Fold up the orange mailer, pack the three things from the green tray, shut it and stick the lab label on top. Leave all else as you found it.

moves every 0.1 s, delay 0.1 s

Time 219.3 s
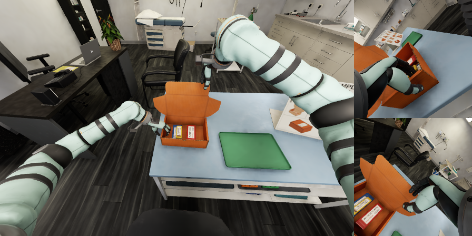C548 R524563359495600500502500600027t513519604i518558605m504560605e582545298 L480628340514599500401514500025t513479605i518441605m504441605e402587288 E504540

R479502528502506495500m500501501 Lt500495500i500504500m500506500
R485511515 Li500504500m500506500
R491519504 Lt500495500i500504500m500506500
R498521500 Lt500495500i500504500m500506500
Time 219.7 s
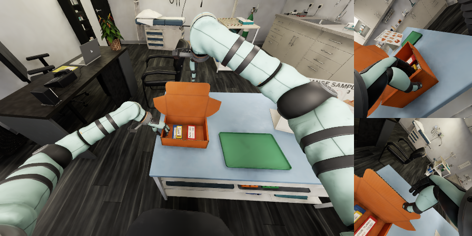C548 R516566369500600501509499600030t513518604i518560605m503561605e571545301 L480628339514599500401514500014t513474605i518446605m504448606e403587288 E504540

R501517499t500502500i500498500m500497500 Lt500495500i500504500m500506500
R501510498t500504500i500496500m500495500 Lt500500499i500505500m500501499
Rt500504500m500495500 Lt500500499i500505500
Rt500504500i500496500m500495500 Li500505500
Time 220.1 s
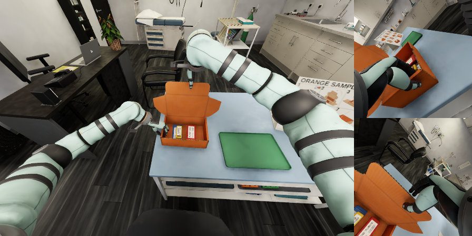C548 R515572369500600502508498600025t513520604i518558605m504557605e571548301 L480628339514599500401514500009t513473605i518451605m503451606e402587288 E504540

Rt500503500i500496500m500495500 Li500505500
Rt500503500i500496500m500495500 Lt500492498i499504498m500503499
Rt500503500i500496500m500494500 Lt502478492i499513494m500508497
Rt500503500i500496500m500494500 Lt504466482i498521488m501512494
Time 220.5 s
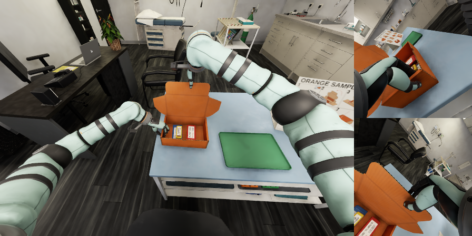C548 R515572369500600502508498600016t513524604i518553605m504552606e571548301 L480628340514599500401514500007t513472604i518454606m503452605e402587288 E504540

Rt500504500i500496500m500494499 L500498499t505464479i498523486m501512493
Ri500496500m500494499 Li498523486m501513493
Rt500504500i500496500m500495500 Li498524486
Rt499504500i500495500
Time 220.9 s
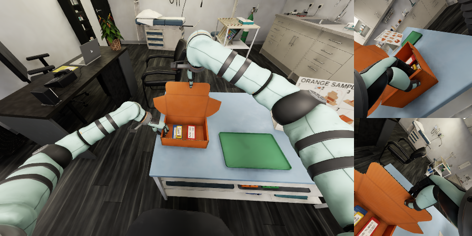C548 R515572369500600502508498600007t513527604i518549605m504545605e571548301 L480628339514599500401514500003t513469604i518454605m507453605e402587288 E504540

Rt499504500i500495500
Rt500501500i500495500
Rt501507498i499496498m500497498
Rt502521491i499488493m501492495
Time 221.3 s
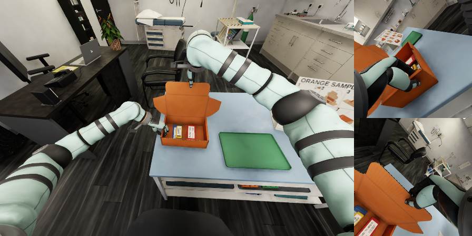C548 R515572369500600502508498600001t513530605i518544606m503543606e571548301 L480628340514599500401514500003t513469604i518454605m508453605e402587288 E504540

Rt504533482i498481488m501487493
Rt505534479i498480487m501487492 Lt506466480m496514493
Rt505534479i497480488m500486492
L501499499
